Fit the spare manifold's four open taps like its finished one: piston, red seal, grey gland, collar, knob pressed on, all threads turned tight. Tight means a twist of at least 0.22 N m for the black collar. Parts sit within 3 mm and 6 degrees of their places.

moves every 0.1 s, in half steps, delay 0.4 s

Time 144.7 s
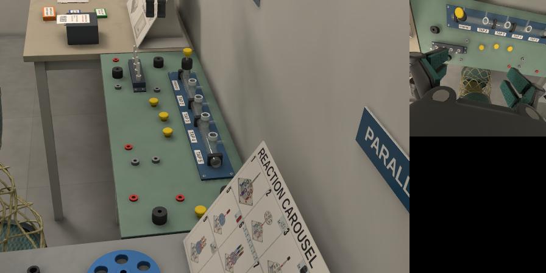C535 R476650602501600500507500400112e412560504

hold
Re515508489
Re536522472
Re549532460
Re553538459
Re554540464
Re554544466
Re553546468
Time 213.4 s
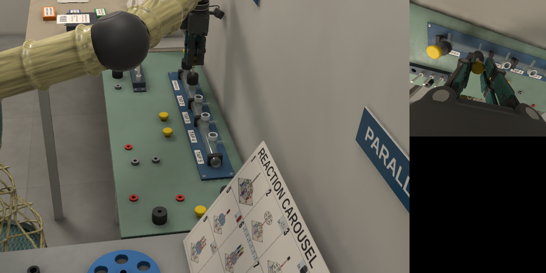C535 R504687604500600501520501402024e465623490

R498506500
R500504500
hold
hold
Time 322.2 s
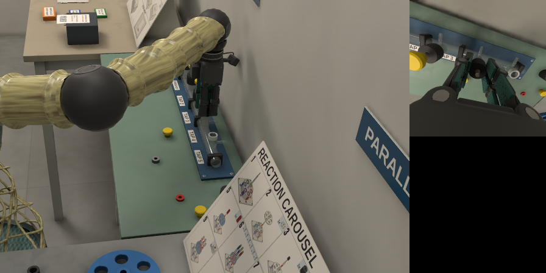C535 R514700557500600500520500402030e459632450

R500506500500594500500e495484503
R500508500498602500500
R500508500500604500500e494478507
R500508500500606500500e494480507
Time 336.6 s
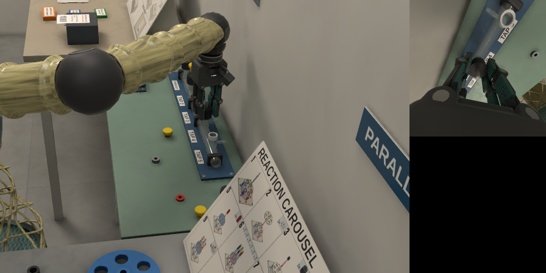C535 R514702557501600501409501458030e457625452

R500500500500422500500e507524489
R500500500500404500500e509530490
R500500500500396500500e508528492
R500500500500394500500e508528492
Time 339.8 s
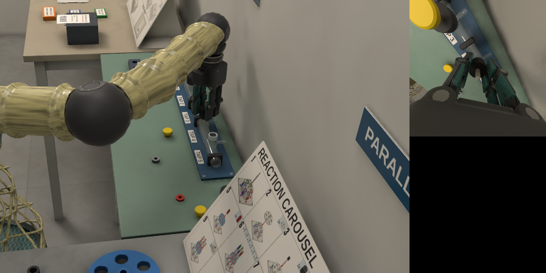C535 R514702557500600500579500438031e461639449

R500500500498606500500e495478505
R500500500498606500500
R500500500498604500500e492472506
R500500500498604500500e494476507
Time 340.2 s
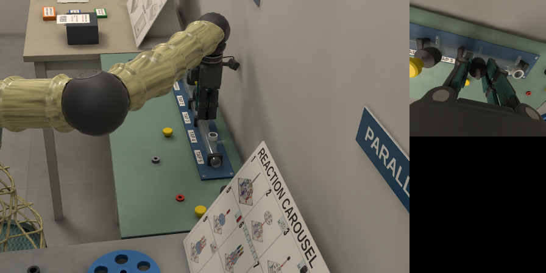C535 R514702557500600500514500401031e459635450

R500500500498606500500e494474509
R500500500498606500500
R500500500498598500500e493472513
R500500500498586501500
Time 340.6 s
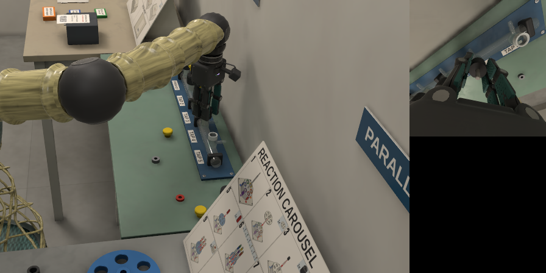C535 R514702557500600500439500421031e458629451

R500500500500564502500e496482509
R500500500500530500500
R500500500500508500500
hold
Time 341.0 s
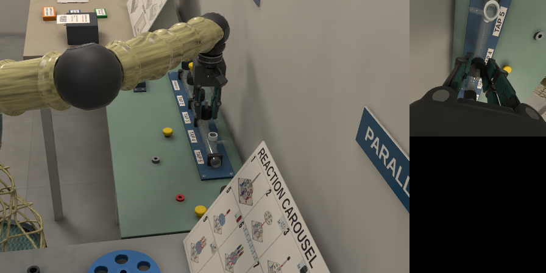C535 R514702557501600500400501495031e457623453

hold
R500500500500460500510e505516495
R500500500500420500508
R500500498500402500500e509530490
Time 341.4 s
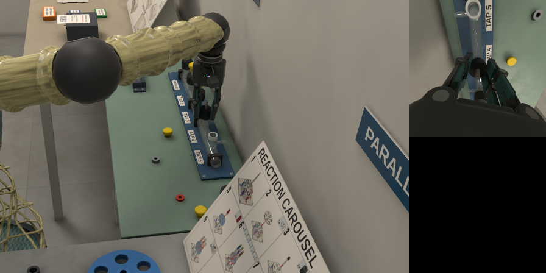C535 R514702557501600500401501516031e456621454

R500498500500396500500
R500500500500396500500e508528492
R500500502500396500500e508530492
R498502501500396500500e508530494
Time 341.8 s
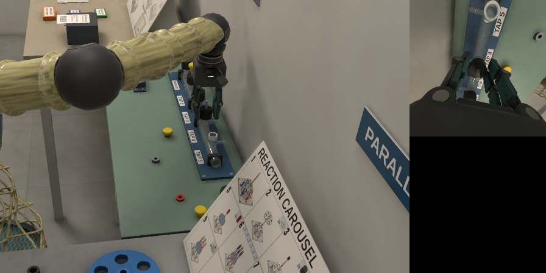C535 R514702557500600500401500487039e456623453

R500500500500394500500e507526496
R500498500500394500500e507524496
R500500500500396500500e505522495
R500500500500398500500e505520497
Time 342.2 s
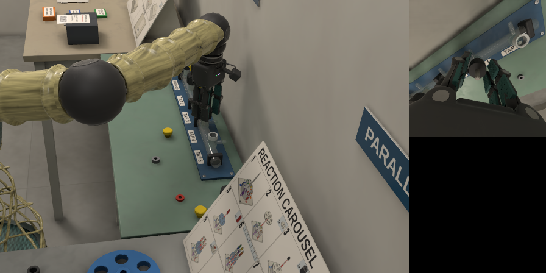C535 R514702557500600500448500415039e458630451

R500500500500398500500e505520497
R500498502500400500500e505520497
R500500502500400500500e505522497
R500500500500400500500
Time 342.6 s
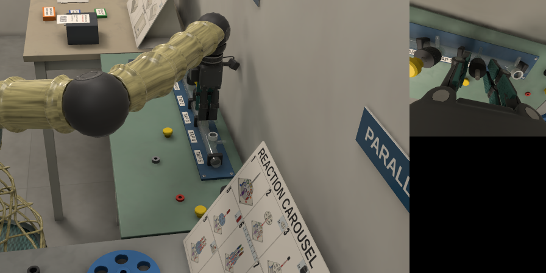C535 R514702557500600500525500403039e460635450

R500500500500400500500e503520495
R498500501500400500500
R500502500500402500500e504518499
R500498500500416500484
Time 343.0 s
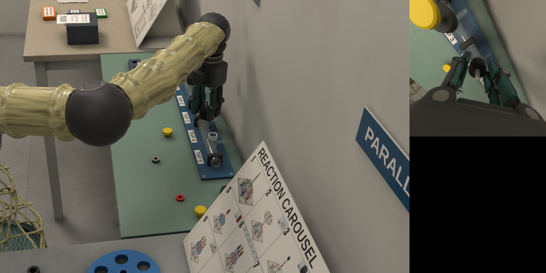C535 R514702557500600500585500447039e461640449

R500500502500470500500
R500500502500530500500e500500500
R500500502500572500500
R500500502500592500500e498488501
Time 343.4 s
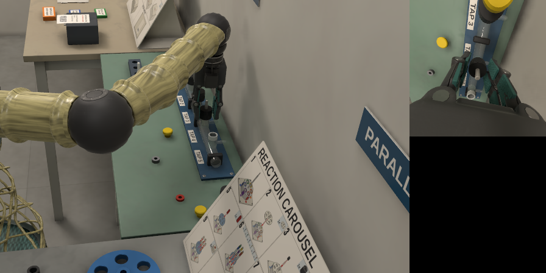C535 R514702557500600500598500518038e461643449

R500500502500600500492
R500500502500602500500e497484503
R501500502500602500500
R501500502498602500500e497482505
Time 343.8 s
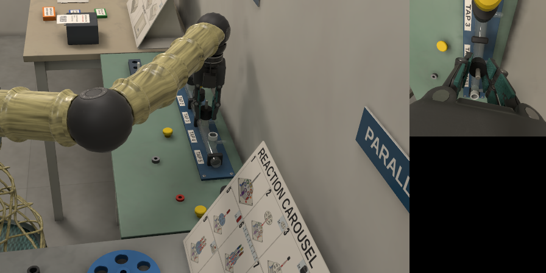C535 R514702557500600500600500491030e461642449

R502500500498602500500
R502500500500604500500e495480503
R502500500498598500500
R502500500498580500500e497484505
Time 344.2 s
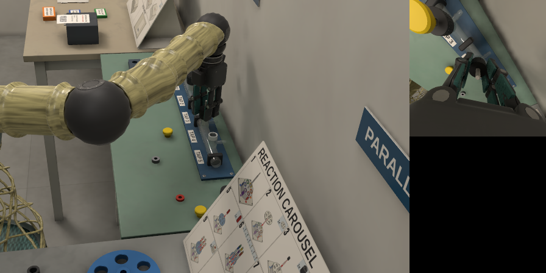C535 R514702557500600500566500425030e460639449

R502500500498564500500
R502502500498556500500
R502502500498552500500e499490504
R502502499498552500500
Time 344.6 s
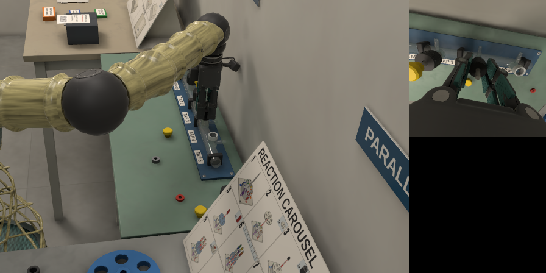C535 R514702557500600500499500400030e459634450

R502502499498552500500
R500500500500488500500e500506498
hold
hold
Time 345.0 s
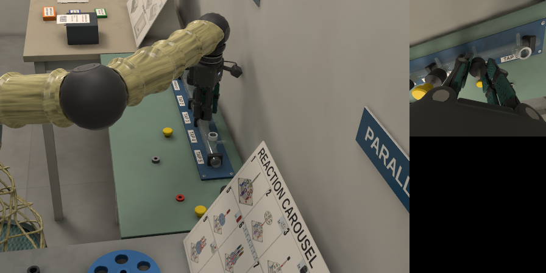C535 R514702557500600500459500409030e459632450

hold
hold
R500500500500510500500
R500500500500522500500
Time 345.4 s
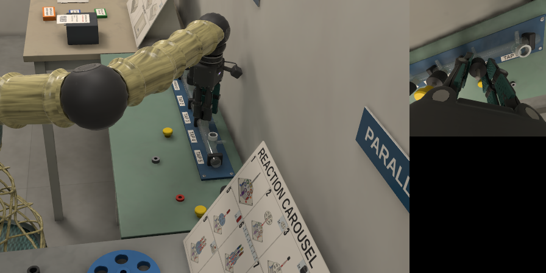C535 R514702557500600500459500409030e459632451

R500500500500520500500
hold
hold
R500500502500504500517
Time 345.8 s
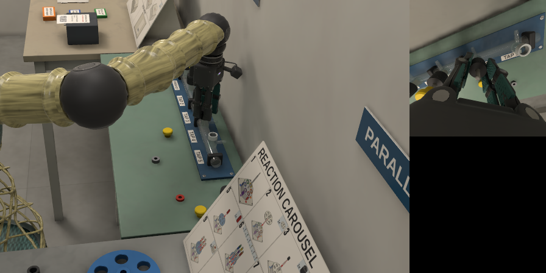C535 R514702557500600500455500411030e459631451

hold
hold
hold
R498498500500500500500
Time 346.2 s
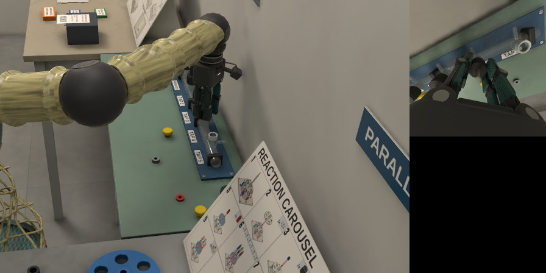C535 R514702557500600500451500413030e458630451

R495494503500494500500
R486488505500488500500
R466486512500482500500e498498493
R445488515500476500500e496498491
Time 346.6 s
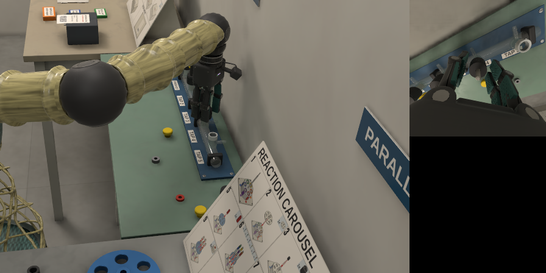C535 R514702557500600500449500414047e458630451

R426506509500474500500e491500479
R414524497500474500500e489506470
R423538487500472500500e490514467
R440546485500474502500e493520469
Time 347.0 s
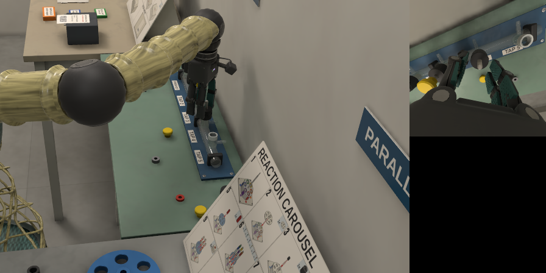C535 R508700559500600501459500409047e458630450

R464540489500480502500e497520479
R481528495500484502500
R492516498
R498510500
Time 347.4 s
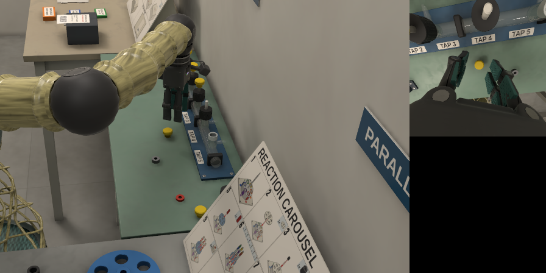C535 R492706558501600500479501402047e456631445

hold
hold
hold
R501512502
